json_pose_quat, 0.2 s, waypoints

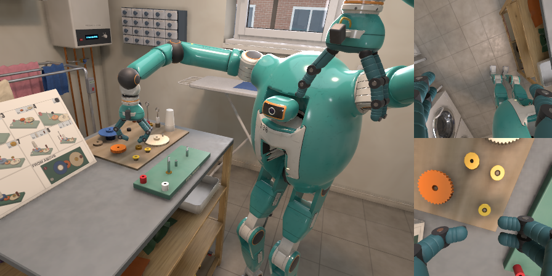R 501 -367 92, 0 1 -100, -71 70 1, 37, tips 0 -28 129, 12 26 130, -12 26 130. L 395 279 405, 0 0 -100, 0 -100 0, 126, tips 0 75 145, 12 -74 147, -12 -74 147. Base. Camera 899 482 540, -61 -67 -42, -76 65 5
{"right": {"position": [0.501, -0.367, 0.092], "rotation": [0.000, -0.384, 0.923, 0.003], "gripper": 0.037, "thumb": [0.000, -0.028, 0.129], "index": [0.012, 0.026, 0.130], "middle": [-0.012, 0.026, 0.130]}, "left": {"position": [0.395, 0.279, 0.405], "rotation": [0.002, 1.000, 0.000, 0.001], "gripper": 0.126, "thumb": [0.000, 0.075, 0.145], "index": [0.012, -0.074, 0.147], "middle": [-0.012, -0.074, 0.147]}, "base": [0.000, 0.000, 0.000]}

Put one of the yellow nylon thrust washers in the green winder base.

{"right": {"position": [0.502, -0.368, 0.073], "rotation": [0.002, -0.384, 0.923, 0.002], "thumb": [0.000, -0.027, 0.129]}}
